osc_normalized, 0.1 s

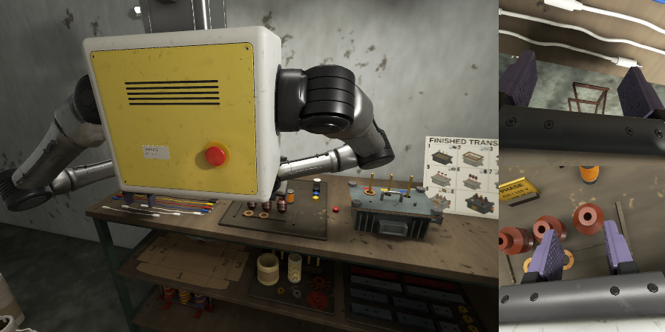R 379 -109 111, 66 -13 -74, -17 -98 2, 47. L 311 441 61, 0 0 -100, 0 -100 0, 94. Base. Camera -451 -207 573, 90 22 -38, 22 -97 -4

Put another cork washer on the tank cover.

[-0.016, 0.089, -0.044, -0.001, 0.000, 0.034, 0.00, 0.000, 0.000, 0.000, 0.000, 0.000, 0.000, -1.00, 0.000, 0.000, 0.000]
